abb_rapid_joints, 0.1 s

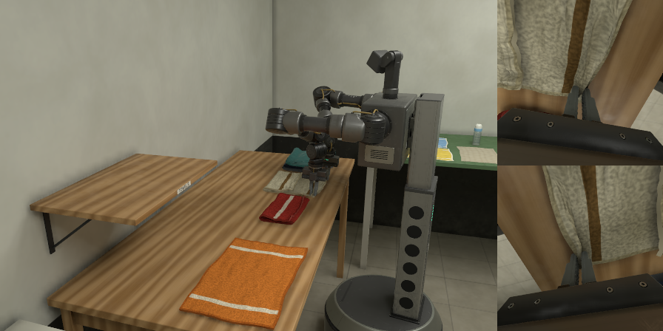R joints 95 11 -118 131 -67 -16 -70, 355 -122 15, 6 0 -100, 99 10 6, 7. L joints 93 9 -115 132 -70 -16 126, 343 108 15, 5 0 -100, -99 -10 -5, 9. Torso joints 693. Base. Camera -259 1923 765, 44 -84 -31, -89 -46 -2
T_ROB_R: MoveAbsJ [95.2,11.1,-118.3,131.3,-67.0,-16.4,-69.6], vmax, fine, tool0;
T_ROB_R: g_MoveTo 6.9;
T_ROB_L: MoveAbsJ [93.2,8.9,-115.5,131.8,-70.1,-16.3,125.9], vmax, fine, tool0;
T_ROB_L: g_MoveTo 8.8;
Set_torso [693.4];
Set_base [0.0,0.0,0.0];

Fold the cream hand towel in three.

T_ROB_R: MoveAbsJ [94.6,11.5,-118.4,130.1,-66.7,-16.3,-70.8], vmax, fine, tool0;
T_ROB_R: g_MoveTo 5.1;
T_ROB_L: MoveAbsJ [92.9,9.3,-115.7,130.8,-70.0,-16.4,124.6], vmax, fine, tool0;
T_ROB_L: g_MoveTo 8.3;
Set_torso [692.5];
